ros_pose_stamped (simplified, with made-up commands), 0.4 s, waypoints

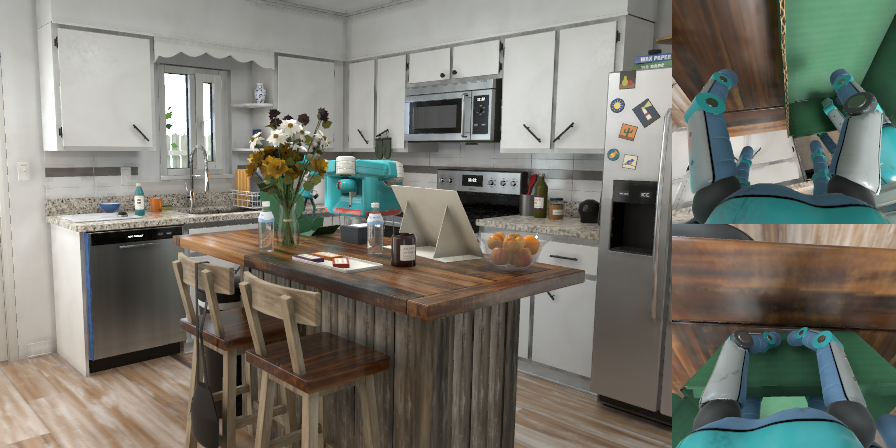R 470 -134 961, 0 -1 -100, -71 71 -1, 15, tips 0 -14 121, 14 0 122, 0 15 121, -15 0 122. L 367 -86 1022, 17 -22 -96, 74 67 -2, 122, tips 0 67 123, 67 0 123, 0 -68 123, -59 0 128. Base. Camera 2311 2411 1340, -65 -75 -12, -75 66 0
right_pose: {position: {x: 0.4696, y: -0.1343, z: 0.9609}, orientation: {x: 0.382, y: -0.924, z: 0.007, w: 0.001}}
right_gripper: {position: 0.0151}
right_thumb: {thumb_x: 0.0000, thumb_y: -0.0137, thumb_z: 0.1212}
right_index: {index_x: 0.0141, index_y: 0.0000, index_z: 0.1216}
right_middle: {middle_x: 0.0000, middle_y: 0.0148, middle_z: 0.1210}
right_ring: {ring_x: -0.0148, ring_y: 0.0000, ring_z: 0.1218}
left_pose: {position: {x: 0.3674, y: -0.0865, z: 1.0216}, orientation: {x: 0.400, y: 0.906, z: -0.068, w: 0.123}}
left_gripper: {position: 0.1218}
left_thumb: {thumb_x: 0.0000, thumb_y: 0.0675, thumb_z: 0.1233}
left_index: {index_x: 0.0673, index_y: 0.0000, index_z: 0.1231}
left_middle: {middle_x: 0.0000, middle_y: -0.0677, middle_z: 0.1233}
left_ring: {ring_x: -0.0591, ring_y: 0.0000, ring_z: 0.1281}
base: {forward: 0.0000, left: 0.0000, turn_left: 0.000}

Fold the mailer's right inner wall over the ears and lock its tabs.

right_pose: {position: {x: 0.4691, y: -0.1345, z: 0.9604}, orientation: {x: 0.382, y: -0.924, z: 0.008, w: 0.001}}
right_gripper: {position: 0.0133}
right_thumb: {thumb_x: 0.0000, thumb_y: -0.0126, thumb_z: 0.1209}
right_index: {index_x: 0.0132, index_y: -0.0020, index_z: 0.1215}
right_middle: {middle_x: 0.0000, middle_y: 0.0141, middle_z: 0.1204}
right_ring: {ring_x: -0.0147, ring_y: -0.0020, ring_z: 0.1217}
left_pose: {position: {x: 0.3796, y: -0.0316, z: 1.0698}, orientation: {x: 0.350, y: 0.925, z: -0.122, w: 0.087}}
left_gripper: {position: 0.1220}
left_thumb: {thumb_x: 0.0000, thumb_y: 0.0670, thumb_z: 0.1232}
left_index: {index_x: 0.0678, index_y: 0.0000, index_z: 0.1230}
left_middle: {middle_x: 0.0000, middle_y: -0.0681, middle_z: 0.1232}
left_ring: {ring_x: -0.0674, ring_y: 0.0000, ring_z: 0.1231}
